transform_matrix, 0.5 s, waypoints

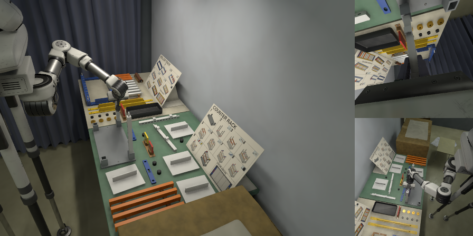R 594 250 203, 1 71 -70, -100 0 -1, 20. Base. Camera 394 -1014 908, 36 75 -55, 92 -40 6
matrix: 0.007 -1.000 0.006 0.594 -0.702 0.000 0.712 0.250 -0.712 -0.009 -0.702 0.203; gripper: 0.020
base: 0.000 0.000 0.000

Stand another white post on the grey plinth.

matrix: 0.007 -1.000 0.007 0.594 -0.702 0.000 0.712 0.250 -0.712 -0.009 -0.702 0.203; gripper: 0.034
